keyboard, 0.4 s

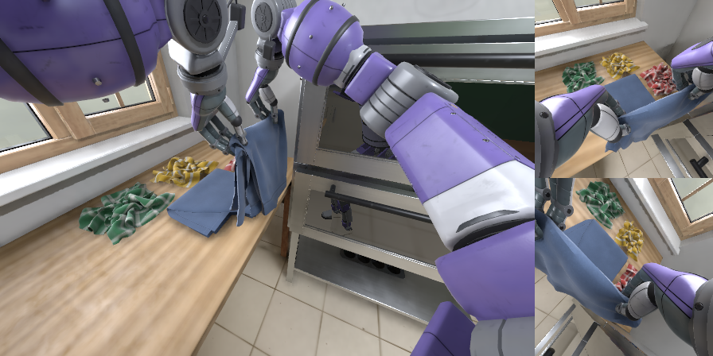R 14 150 513, 47 88 11, -82 39 42, 3, tips 17 40 124, 20 58 126, 4 57 125, -13 53 123. L -57 151 358, 54 82 19, 77 -39 -51, 1, tips 16 -42 122, 19 -60 125, 4 -58 125, -13 -53 122. Base. Head -34 34. Camera 1241, 0 56 83, 100 0 0

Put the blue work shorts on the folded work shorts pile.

R> d2 f13 s1 x3 L> d1 f13 s1 x1
